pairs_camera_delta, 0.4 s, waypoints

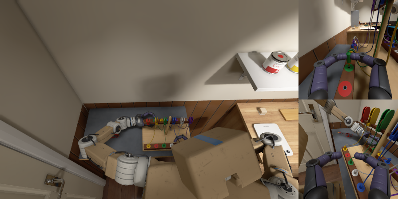R 135 256 864, -91 -7 40, 29 -78 55, 28, tips 0 -23 130, 0 22 131. L 48 127 1045, 97 -13 18, 21 81 -55, 4, tips 0 11 128, 0 -9 129. Base. Camera 1012, 0 -57 -82

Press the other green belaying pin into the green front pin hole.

R: position x=+0 y=+0 z=+0 rotation rx=+0.0 ry=+0.5 rz=+0.8 grip=+1 thumb thumb_x=+0 thumb_y=+0 thumb_z=+0 index index_x=+0 index_y=+1 index_z=+0 | L: position x=+0 y=+6 z=+10 grip=-4 thumb thumb_x=+0 thumb_y=-17 thumb_z=-12 index index_x=+0 index_y=+27 index_z=-21 | base forward=+0 left=+0 turn_left=+0.0
